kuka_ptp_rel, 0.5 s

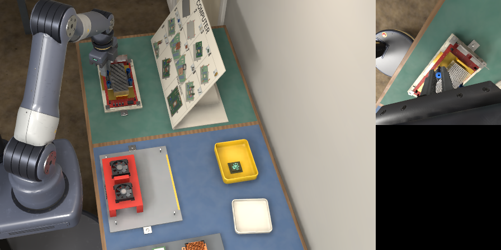R joints -60 44 82 0 54 -84, 302 424 879, 0 0 -100, 58 81 0, 14. Torso joints 484. Base. Camera 236 -845 2269, 17 57 -80, 98 -21 6

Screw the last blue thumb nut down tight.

PTP_REL {A1 0.57, A2 0.39, A3 -0.71, A4 0.44, A5 0.08, A6 62.68}
GRIP(9.3)
